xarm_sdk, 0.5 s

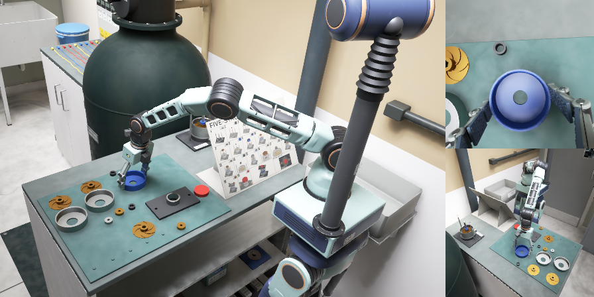R 621 360 33, 23 6 -97, 24 -97 0, 99. Base. Camera -464 913 974, 62 -57 -55, -64 -77 8
arm.set_servo_cartesian([620.8, 359.9, 33.4, -180.0, -13.5, 13.7])
arm.set_gripper_position(612)
base.move(0.0, 0.0, 0.0)

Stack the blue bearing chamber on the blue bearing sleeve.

arm.set_servo_cartesian([621.0, 358.4, 56.4, -180.0, -13.5, 13.2])
arm.set_gripper_position(542)
